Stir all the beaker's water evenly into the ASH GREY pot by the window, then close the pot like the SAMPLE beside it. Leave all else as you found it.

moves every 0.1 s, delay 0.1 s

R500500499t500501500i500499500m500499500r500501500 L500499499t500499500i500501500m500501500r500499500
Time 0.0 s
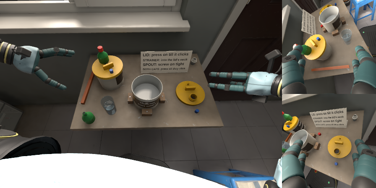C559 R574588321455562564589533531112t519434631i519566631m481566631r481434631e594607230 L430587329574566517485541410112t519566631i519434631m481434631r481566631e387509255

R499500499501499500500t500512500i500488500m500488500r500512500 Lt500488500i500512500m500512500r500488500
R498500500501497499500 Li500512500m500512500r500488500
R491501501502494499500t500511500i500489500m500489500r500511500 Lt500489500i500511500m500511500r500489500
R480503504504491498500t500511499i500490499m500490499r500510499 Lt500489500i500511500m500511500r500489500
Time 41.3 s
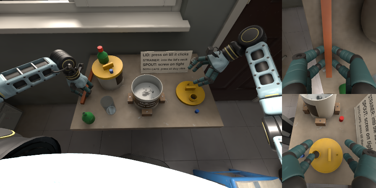C559 R562611344442582496494500600069t519457630i519543631m481543631r481457631e596583271 L425641340500600500600500492009t519510630i519485630m481487631r481512630e383569278

L501485499
L502473497499498499500
L504461495497496497500
L508450493494493495500
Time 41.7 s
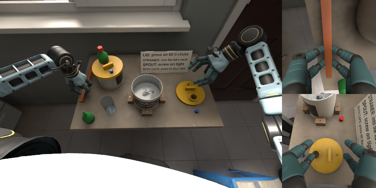C559 R562611344442582496494500600069t519457630i519543631m481543631r481457631e596583271 L426635339501600499600499493010t519510630i519485630m481487631r481512630e383567277

L512441493491490492500
L515437494489487490500
L518437496487486488500
L520439500487485487500
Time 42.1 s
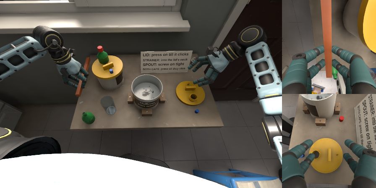C559 R562611344442582496494500600069t519457630i519543631m481543631r481457631e596583271 L430615337511599490599490506010t519510630i519485630m481487631r481512630e382562278

L520441504486485487500
L522445510486485486500e518508527
L523448516486485486500e520500531
L525452523486484487500e523492535
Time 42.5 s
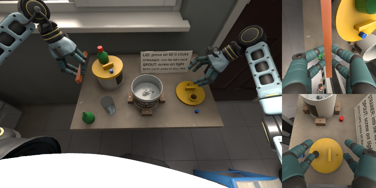C559 R562611344442582496494500600069t519457630i519543631m481543631r481457631e596583271 L438594340531592477593476528010t519510630i519485630m481487631r481512630e387564287

L526455529486484487500e524486534
L527458534487484487500e527482535
L528461537487484487500e530479535
L529465539488484488500e534483533
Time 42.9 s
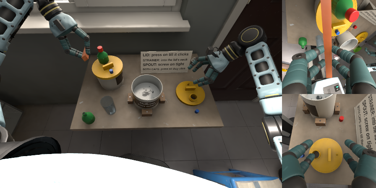C559 R562611344442582496494500600069t519457630i519543631m481543631r481457631e596583271 L447579351550581470581469550009t519510630i519485630m481487631r481512630e396559299

L531468540488484488500e539484533
L533472537488484487500
L534475534488484487500
L536479528488484487500
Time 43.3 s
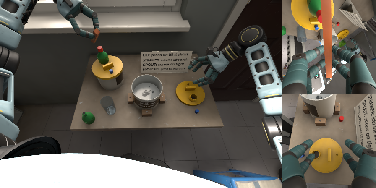C559 R562611344442582496494500600069t519457630i519543631m481543631r481457631e596583271 L457570363564570469568467566009t519510630i519485630m481487631r481512630e406555307

L537482522488484487500
L539485513487484487500
L539487505487484487500
L541490494487484487500
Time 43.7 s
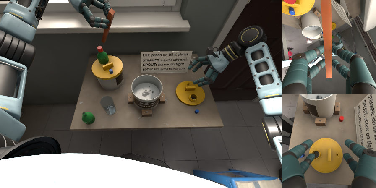C559 R562611344442582496494500600069t519457630i519543631m481543631r481457631e596583271 L470563370579555472549470582009t519510630i519485630m481487631r481512630e415554312

L541492483487484487500
L542495472487483487500e474536479
L543496462487484487500
L544498454487484487500
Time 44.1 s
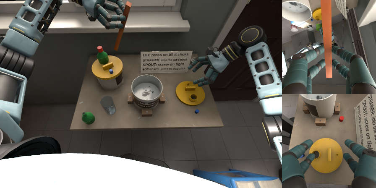C559 R562611344442582496494500600069t519457630i519543631m481543631r481457631e596583271 L487560364591537483526479594009t519510630i519485630m481487631r481512630e407565306

L544500448488485487500
L542503443488486487500
L540505441489487488500
L538509440489488489500
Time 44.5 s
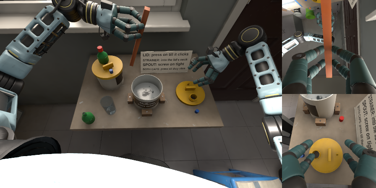C559 R562611344442582496494500600069t519457630i519543631m481543631r481457631e596583271 L501560347597522496506491599009t519510630i519485630m481487631r481512630e397571296

L534515443491489490500
L524528457493493492500
L514540473
L506550487
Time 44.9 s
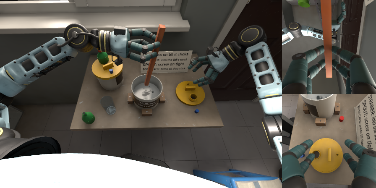C559 R562611344442582496494500600069t519457630i519543631m481543631r481457631e596583271 L511568333599513504496500600009t519510630i519485630m481487631r481512630e393575290

L502551495
L500543497500500500500
L500531498
L500517498
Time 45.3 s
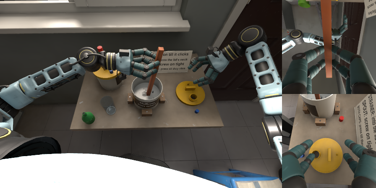C559 R562611344442582496494500600069t519457630i519543631m481543631r481457631e596583271 L511582331599512504496500600009t519510630i519485630m481487631r481512630e394581286

hold
hold
hold
hold
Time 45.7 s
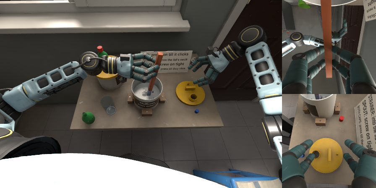C559 R562611344442582496494500600069t519457630i519543631m481543631r481457631e596583271 L511586331599512504496500600009t519510630i519485630m481487631r481512630e394583285

hold
hold
L489508511
L482517523i500536477m500536476r500468479
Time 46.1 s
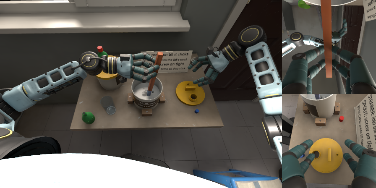C559 R562611344442582496494500600069t519457630i519543631m481543631r481457631e596583271 L511586332599512504496500600009t519510630i519485630m481487631r481512630e394583285

L490521527
L507519520
L530513498
L540506476
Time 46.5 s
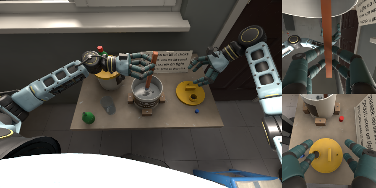C559 R562611344442582496494500600069t519457630i519543631m481543631r481457631e596583271 L511593339599512504496500600009t519510630i519485630m481487631r481512630e399587286

L524502454
L496499446
L464499457
L446499478
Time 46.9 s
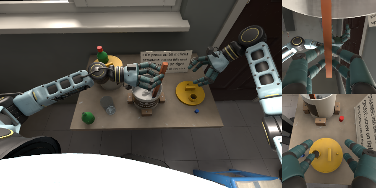C559 R562611344442581496494500600069t519457630i519543631m481543631r481457631e595583271 L515593326599512505495500600009t519510630i519485630m481487631r481512630e396587284

L445499509
L456499535
L482499553
L509499557
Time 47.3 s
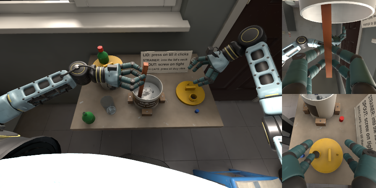C559 R562611344442582496494500600069t519457630i519543631m481543631r481457631e596583271 L498593332599512504496500600009t519510630i519485630m481487631r481512630e389582277

L538499542
L555498519
L557498487
L545498461
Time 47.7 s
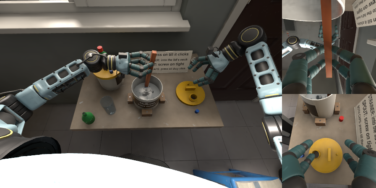C559 R562611344442582496494500600069t519457630i519543631m481543631r481457631e596583271 L513594341599512504496500600009t519510630i519485630m481487631r481512630e401588288

L518498444
L490498441
L462499456
L445499478
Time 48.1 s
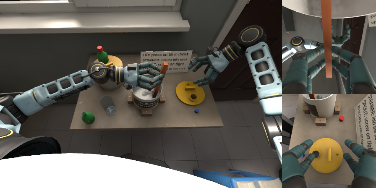C559 R562611344442581496494500600069t519457630i519543631m481543631r481457631e595583271 L515593326599512505495500600009t519510630i519485630m481487631r481512630e397587285

L445500509
L456499535
L482499553
L509499557
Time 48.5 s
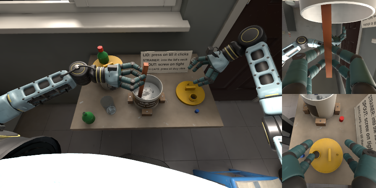C559 R562611344442582496494500600069t519457630i519543631m481543631r481457631e596583271 L499594330599513504496500600009t519510630i519485630m481487631r481512630e387581275

L537499542
L555498519
L556498488
L546498462
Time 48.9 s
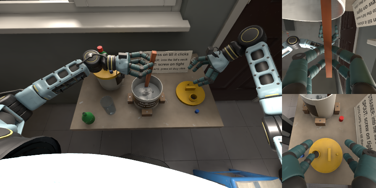C559 R562611344442582496494500600069t519457630i519543631m481543631r481457631e596583271 L510594342599512504496500600009t519510630i519485630m481487631r481512630e399587286

L518498445
L490498441
L461499456
L445499478
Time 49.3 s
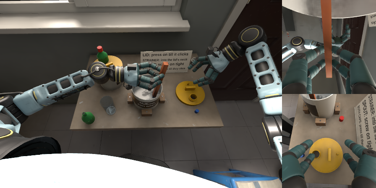C559 R562611344442581496494500600069t519457630i519543631m481543631r481457631e595583271 L515593326599512505495500600009t519510630i519485630m481487631r481512630e397586285

L445500509
L456499535
L482499553
L509499557
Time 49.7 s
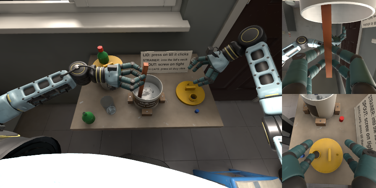C559 R562611344442582496494500600069t519457630i519543631m481543631r481457631e596583271 L498594332599512504496500600009t519510630i519485630m481487631r481512630e389582277

L538499542
L555498519
L557498488
L545498462
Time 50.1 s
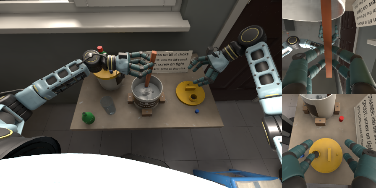C559 R562611344442582496494500600069t519457630i519543631m481543631r481457631e596583271 L513594341599512504496500600009t519510630i519485630m481487631r481512630e401588288

L518498445
L490498441
L462499456
L445499478
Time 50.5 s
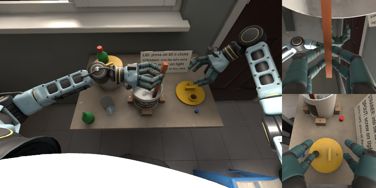C559 R562611344442581496494500600069t519457630i519543631m481543631r481457631e596583271 L513593324599512505495500600009t519510630i519485630m481487631r481512630e393584282

L445500509
L456499535
L482499553
L509499558r500468480
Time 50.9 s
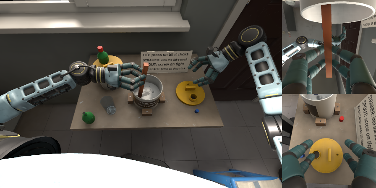C559 R562611344442582496494500600069t519457630i519543631m481543631r481457631e596583271 L499594330599513504496500600009t519510630i519485630m481487631r481512630e387580276

L538499542
L555498519
L556498487
L545498462
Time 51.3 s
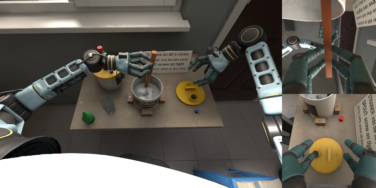C559 R562611344442582496494500600069t519457630i519543631m481543631r481457631e596583271 L510594342599512504496500600009t519510630i519485630m481487631r481512630e399587286

L518498445
L490498441
L462499456
L446500478e463481459
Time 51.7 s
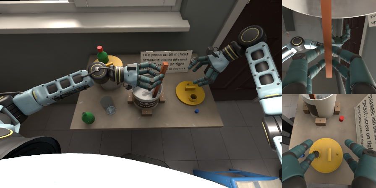C559 R562611344442581496494500600069t519457630i519543631m481543631r481457631e596583271 L513593324599512505495500600009t519510630i519485630m481487631r481512630e393584282

L445500509e476487471
L456499535e494498491
L482499553
L509499558
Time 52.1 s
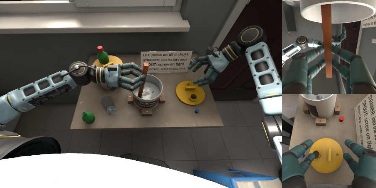C559 R562611344442582496494500600069t519457630i519543631m481543631r481457631e596583271 L498594332599512504496500600009t519510630i519485630m481487631r481512630e389582277

L537499543
L555498520
L556498487
L545498461
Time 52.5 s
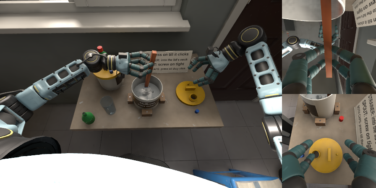C559 R562611344442582496494500600069t519457630i519543631m481543631r481457631e596583271 L513593341599512504496500600009t519510630i519485630m481487631r481512630e401589288

L518498444
L490498441
L462499456
L446500478
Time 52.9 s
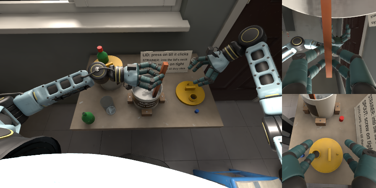C559 R562611344442581496494500600069t519457630i519543631m481543631r481457631e596583271 L513593324599512505495500600009t519510630i519485630m481487631r481512630e393585281

L448500510
L460499532
L477499533
hold
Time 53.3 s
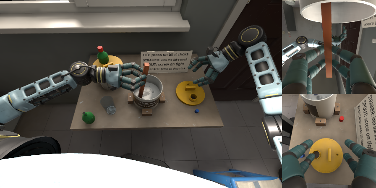C559 R562611344442582496494500600069t519457630i519543631m481543631r481457631e596583271 L499593329599513504496500600009t519510630i519485630m481487631r481512630e388581275

hold
L499499500
hold
hold
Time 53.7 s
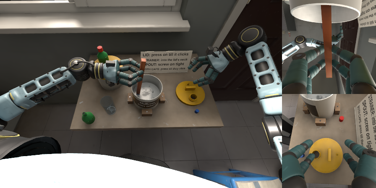C559 R562611344442582496494500600069t519457630i519543631m481543631r481457631e596583271 L498593332599512504496500600009t519510630i519485630m481487631r481512630e388582276

hold
hold
L499500499
Li500536476m500536475r500469481
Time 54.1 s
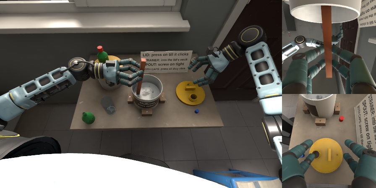C559 R562611344442582496494500600069t519457630i519543631m481543631r481457631e596583271 L498593332599512504496500600009t519510630i519485630m481487631r481512630e388582276

hold
hold
L508499520
L518499537
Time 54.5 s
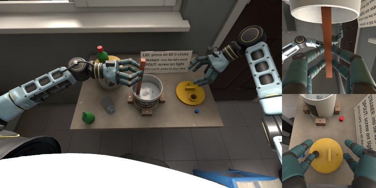C559 R562611344442582496494500600069t519457630i519543631m481543631r481457631e596583271 L498594334599512504496500600009t519510630i519485630m481487630r481512630e389583277

L537499537
L552499519
L555499488
L545498461
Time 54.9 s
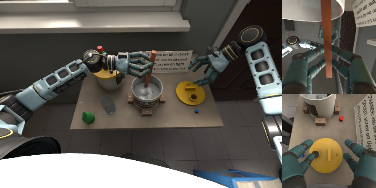C559 R562611344442582496494500600069t519457630i519543631m481543631r481457631e596583271 L510594342599512504496500600009t519511630i519485630m481487630r481512630e399588286

L518498444
L490498441
L462499456
L446500478
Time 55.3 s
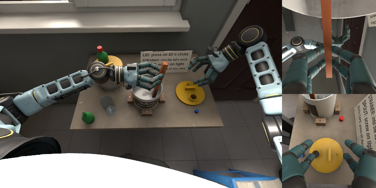C559 R562611344442581496494500600069t519457630i519543631m481543631r481457631e596583271 L513593324599512505495500600009t519510630i519485630m481487630r481512630e393585281

L445500509
L456499534
L482499552
L509499557
